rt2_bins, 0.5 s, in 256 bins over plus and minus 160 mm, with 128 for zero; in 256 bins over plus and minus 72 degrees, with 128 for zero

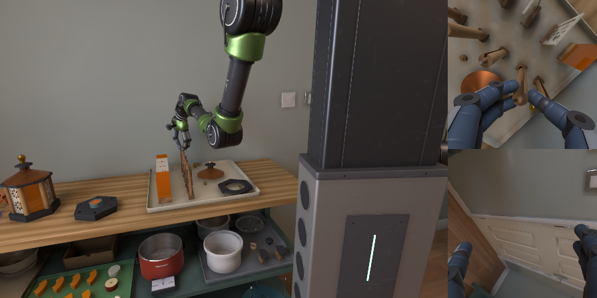R 476 -258 247, 84 -8 -54, 53 -5 84, 126, tips 0 -75 146, 12 74 147, -12 74 147. L 561 509 160, 0 0 -100, 64 77 0, 9, tips 0 14 144, 12 -13 146, -12 -12 146. Base. Camera -594 288 487, 96 1 -29, 0 -100 -3

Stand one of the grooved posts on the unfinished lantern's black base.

0 128 128 128 128 128 128 0 128 128 128 128 128 128 128 128 128 127 129 142 128 128 129 255 128 128 128 128 128 128 128 128 128 128 128 128
